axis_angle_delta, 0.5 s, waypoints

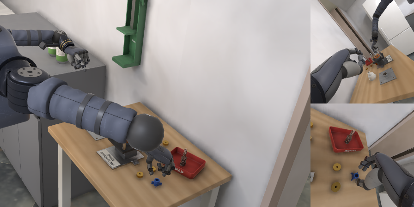R 485 -340 59, 0 0 -100, 85 -52 0, 29, tips 15 25 125, 24 69 125, 6 69 125, -10 40 66, -21 39 59. L 502 222 200, 3 -64 -77, -3 77 -64, 0, tips 32 -78 95, 29 -109 121, 6 -40 64, -10 -38 59, -22 -37 55. Camera -303 -1082 958, 61 62 -50, 76 -64 12

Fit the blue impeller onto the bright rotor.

right position: -0.2 -0.2 -3.2; rotation: 0.02 -0.12 0.99 1.1; gripper: 2.9; index: 0.0 0.0 0.0; middle: 0.0 0.0 0.0; ring: 0.0 0.0 0.0; little: 0.0 0.0 0.0
left position: 0.0 0.0 0.0; thumb: 0.0 -0.1 -0.1; index: 0.0 -0.1 0.1; middle: 0.0 0.0 0.0; ring: 0.0 0.0 0.0; little: 0.0 0.0 0.0
